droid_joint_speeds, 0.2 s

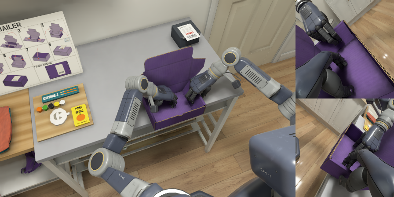R joints 37 65 -65 76 91 -86 -58, 512 -118 845, 1 1 -100, -1 100 1, 25, tips 16 34 122, 23 74 125, 6 75 125, -10 41 63, -21 40 57. L joints 22 64 -65 67 85 -77 -54, 537 30 817, 1 0 -100, -2 100 0, 55, tips 15 -13 125, 24 -84 125, 6 -83 125, -10 -41 66, -21 -40 59. Torso joints 477. Base. Camera 36 271 1715, 53 -17 -83, -34 -94 -2

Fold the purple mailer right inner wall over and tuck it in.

[0.01, 0.01, 0.01, 0.00, 0.01, -0.02, -0.01, 0.77, 0.000, 0.000, 0.000, 0.000, 0.000, 0.000, 0.000, 0.000, 0.000, 0.000, 0.000, 0.000, 0.000, 0.000, 0.000, 0.00, 0.00, 0.00, 0.00, 0.00, 0.00, 0.00, 0.31, 0.000, 0.005, -0.001, -0.005, -0.001, 0.000, 0.000, -0.006, 0.003, 0.000, 0.000, 0.000, 0.000, 0.000, 0.000, 0.000, 0.000, 0.000, 0.00]
